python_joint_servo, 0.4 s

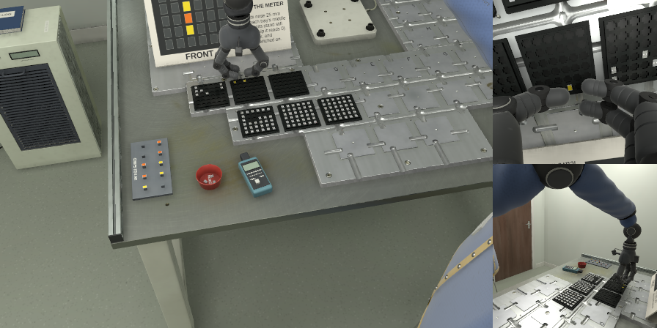R joints 118 30 -123 82 -75 26 107, 895 -268 50, 0 0 -100, 86 51 0, 13, tips 0 -18 159, 15 17 160, -15 17 160. Torso joints 509. Base. Camera 195 644 1046, 39 -50 -77, -82 -58 -3
arm.servo_j([2.062, 0.521, -2.155, 1.424, -1.312, 0.461, 1.873])
arm.gripper.move(0.013)
arm.move_thumb(0.000, -0.018, 0.159)
arm.move_index(0.015, 0.017, 0.160)
arm.move_middle(-0.015, 0.017, 0.160)
torso.move(0.509)
base.move(0.000, 0.000, 0.000)

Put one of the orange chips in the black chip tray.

arm.servo_j([2.066, 0.418, -2.155, 1.397, -1.294, 0.503, 1.677])
arm.move_thumb(0.000, -0.019, 0.158)
arm.move_index(0.015, 0.018, 0.160)
